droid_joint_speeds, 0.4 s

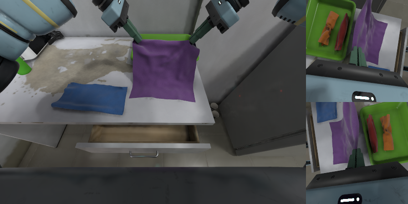R joints 135 37 -84 75 -62 77 -52, 638 -148 290, 7 56 -82, 100 -1 7, 2. L joints 125 23 -66 72 -79 84 -42, 643 54 291, 7 -56 -82, -100 0 -8, 2. Torso joints 241. Base. Head 0 57. Camera 233 0 499, 54 0 -84, 0 -100 0

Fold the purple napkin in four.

[0.17, -0.09, 0.10, -0.17, 0.00, 0.15, -0.03, 0.97, 0.21, -0.07, 0.06, -0.15, 0.01, 0.10, -0.04, 0.96, 0.000, 0.000, 0.000, 0.000, 0.00, 0.00]
